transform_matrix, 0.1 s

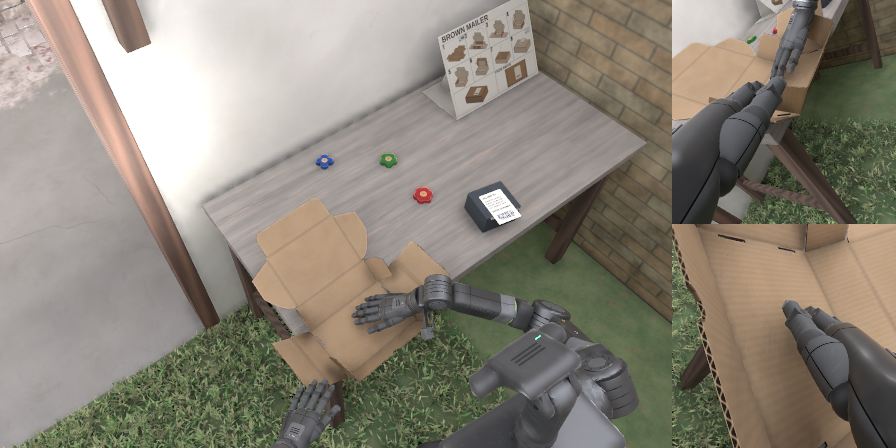R 475 -22 772, 0 -2 -100, 61 79 -1, 30, tips 56 104 74, 27 143 97, 5 154 101, -18 145 97, -40 123 85. L 306 291 860, 6 -31 -95, -68 69 -26, 30, tips 56 -104 75, 27 -144 96, 4 -153 102, -18 -145 97, -40 -123 85. Base. Camera -31 385 2153, 52 -26 -81, -48 -87 -3
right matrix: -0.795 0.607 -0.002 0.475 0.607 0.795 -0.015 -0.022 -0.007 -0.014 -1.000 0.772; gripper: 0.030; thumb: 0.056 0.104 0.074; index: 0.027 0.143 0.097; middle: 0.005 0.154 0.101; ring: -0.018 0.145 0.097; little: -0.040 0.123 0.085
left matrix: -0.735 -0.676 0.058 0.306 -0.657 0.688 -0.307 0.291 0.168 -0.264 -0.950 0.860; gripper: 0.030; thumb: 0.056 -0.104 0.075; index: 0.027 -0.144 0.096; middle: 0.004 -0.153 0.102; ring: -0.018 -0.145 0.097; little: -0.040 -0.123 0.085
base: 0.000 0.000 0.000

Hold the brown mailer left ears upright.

right matrix: -0.796 0.604 -0.031 0.473 0.605 0.795 -0.043 -0.023 -0.001 -0.053 -0.999 0.766; gripper: 0.015; thumb: 0.056 0.103 0.075; middle: 0.004 0.145 0.110; ring: -0.017 0.145 0.098
left matrix: -0.762 -0.648 -0.015 0.344 -0.597 0.711 -0.371 0.265 0.251 -0.274 -0.929 0.868; index: 0.028 -0.144 0.096; little: -0.040 -0.123 0.084
